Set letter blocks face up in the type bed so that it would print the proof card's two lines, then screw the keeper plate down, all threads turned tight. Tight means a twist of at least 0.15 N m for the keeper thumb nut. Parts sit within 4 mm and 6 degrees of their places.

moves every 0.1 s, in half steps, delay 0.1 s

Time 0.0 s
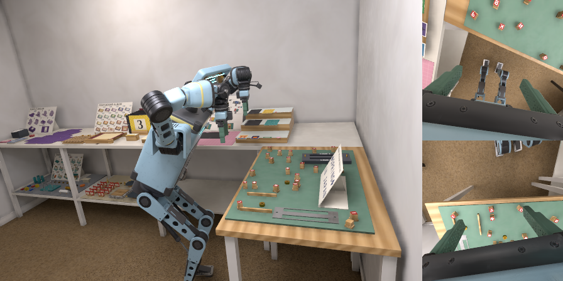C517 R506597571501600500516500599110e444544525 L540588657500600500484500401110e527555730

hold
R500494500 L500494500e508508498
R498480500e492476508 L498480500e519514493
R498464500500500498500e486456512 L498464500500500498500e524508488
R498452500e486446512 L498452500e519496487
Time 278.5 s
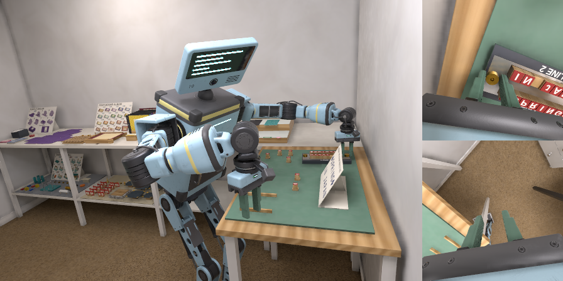C517 R517609426500600500427500432036e444572444 L662650613500600500400500492027e598591655

L500500500500386500500e500496502
L500500500500422500500
L500500500500468500474
L500500500
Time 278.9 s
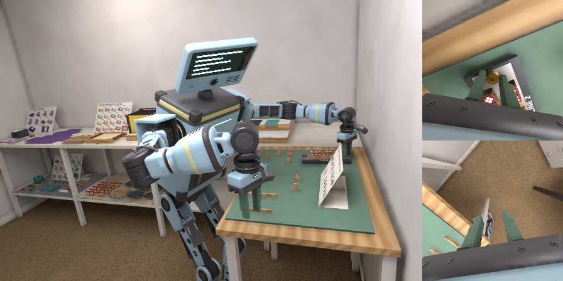C517 R517609426500600500427500432036e444573444 L662650613500600500420501439023e598591656

hold
hold
L500500500498504500500
L500500500498540500500
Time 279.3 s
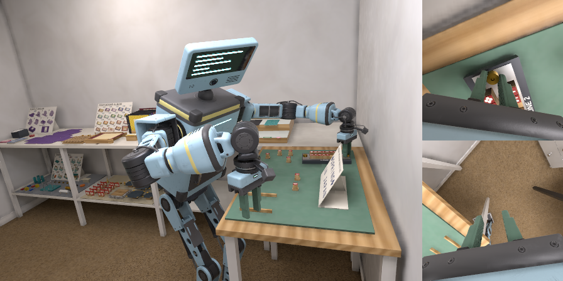C517 R517609426500600500427500432036e444573444 L662650613500600500420500440022e598591656

L500500500500588500500
L500500500502612500500
L500500498502616500500
L500500498500618500500
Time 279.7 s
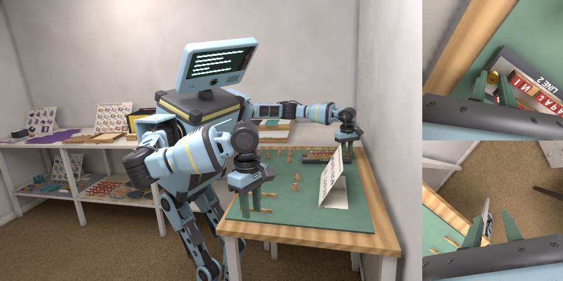C517 R517609426500600500427500432036e444573444 L662650613500600500401500512022e598591655

L500500500500618498500
L498500500500618498500
L498500500500616498500
L498500500500616498500
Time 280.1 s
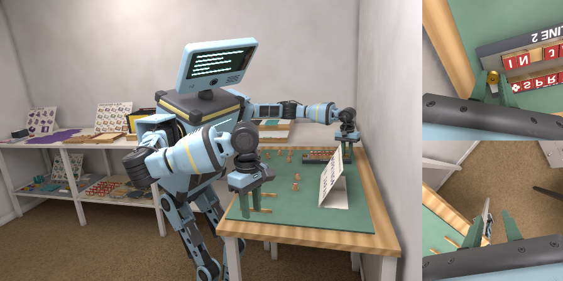C517 R517609426500600500427500432036e444573444 L662651613500600500447500585022e598591655

L498500500500618498500
L498500500502618500500e500492500
L498500500502618500500
L500500500500618500500
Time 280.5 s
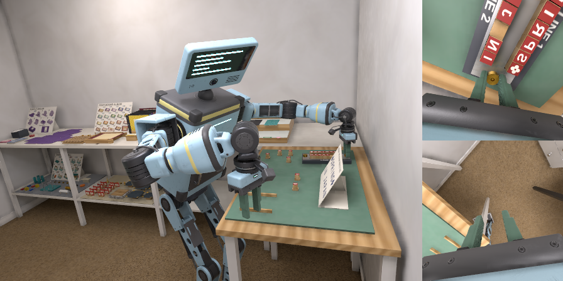C517 R517609426500600500427500432036e444572444 L662651613500600501532499595021e598590655

L500500500500618500500
L500500500500618498500
L500500500500618498500
L500500500500618500500
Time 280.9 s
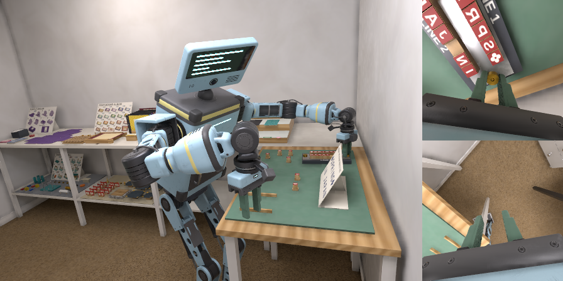C517 R517609426500600500427500432036e444572444 L662651613500600500594500534021e598589656

L500500498502618500500
L500500498500618498500
L500500498500618498500
L498500499500618498500
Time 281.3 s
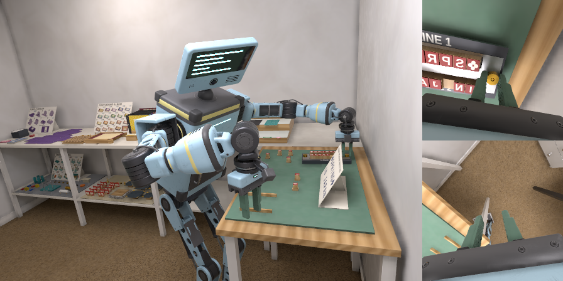C517 R517609426500600500427500432036e444572444 L662651613500600500585500448021e598589656

L498500499500616498500e501490504
L498502499500616500500
L498502499502618500500
L498502500501618498500
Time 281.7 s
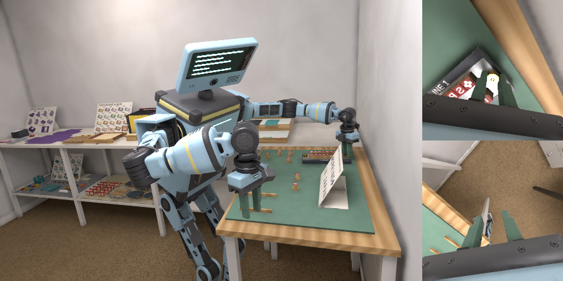C517 R517609426500600500427500432036e444573444 L662651613500600500514500401021e598588656

L498502500500614500500
L498502500500578500500
L498500500500532500500
hold
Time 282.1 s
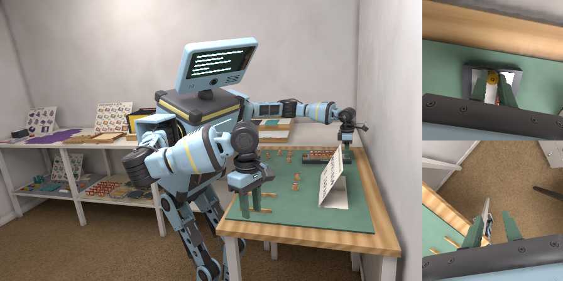C517 R517609426500600500427500432036e444572444 L662651613500600500458500409020e598588656

hold
L498500500500500500510
L498500500500500500506
hold
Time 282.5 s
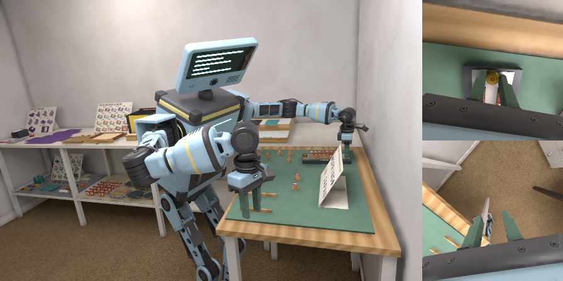C517 R517609426500600500427500432036e444572444 L662651613500600500457500410027e598588656

hold
L500502500500496500500
L500500500500462502500
L500500500500418502500
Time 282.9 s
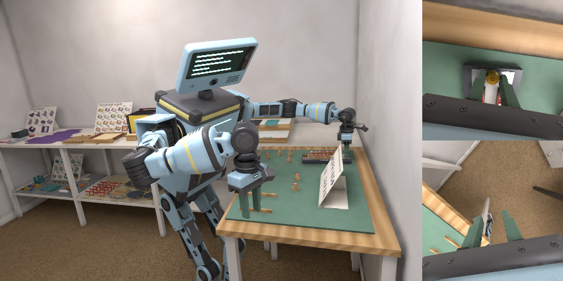C517 R517609426500600500427500432036e444572444 L662651613500600500468500405026e598588656

L500500500500394500500
L500500500500390500500
L500498500498388500500
L502498500498390500500
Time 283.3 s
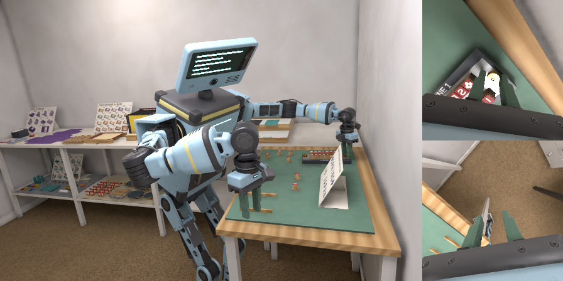C517 R517609426500600500427500432036e444572444 L662651613500600500548500412026e598589656

L502500500500390500500
L500502500500388502500
L498500500500388502500e500496500
L500500500500390500500
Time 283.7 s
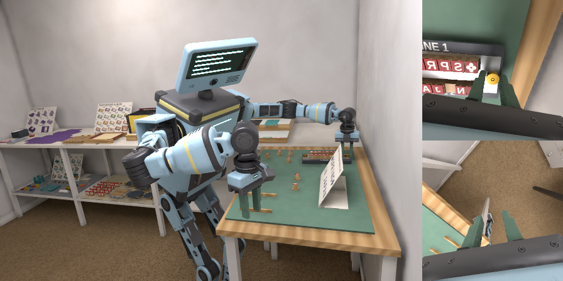C517 R517609426500600500427500432036e444573444 L662651613500600500597500477026e598589655

L500500500500390500500
L500500500498388500500
L500500500498388500500
L500500500500390500500
